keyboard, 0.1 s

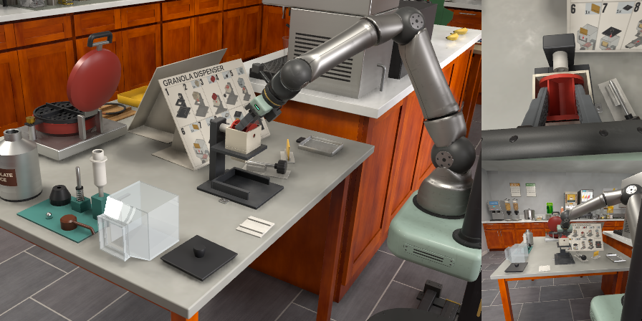R 29 507 1388, -56 76 35, 53 0 85, 34. Base. Camera 709, 2 41 91, 100 -4 0

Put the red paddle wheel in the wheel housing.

> z10
